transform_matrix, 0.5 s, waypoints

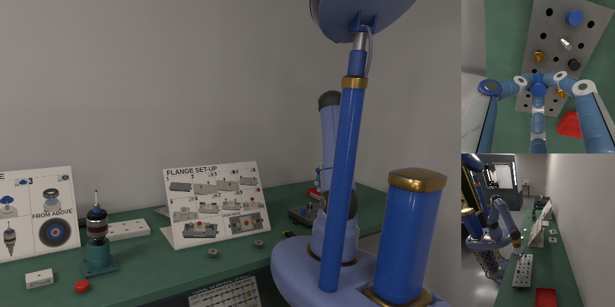R 394 -322 142, 0 -1 -100, 96 -28 0, 15, tips 0 -15 146, 14 8 146, -14 9 146. Base. Camera -597 822 641, 82 -52 -23, -53 -85 5
matrix: 0.283 0.959 0.002 0.394 0.959 -0.283 -0.005 -0.322 -0.005 0.003 -1.000 0.142; gripper: 0.015; thumb: 0.000 -0.015 0.146; index: 0.014 0.008 0.146; middle: -0.014 0.009 0.146
base: 0.000 0.000 0.000

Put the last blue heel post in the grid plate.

matrix: 0.439 0.898 0.005 0.429 0.898 -0.439 -0.008 -0.466 -0.005 0.008 -1.000 0.136; gripper: 0.000; thumb: 0.000 0.004 0.135; index: -0.012 -0.007 0.128; middle: 0.010 -0.005 0.130
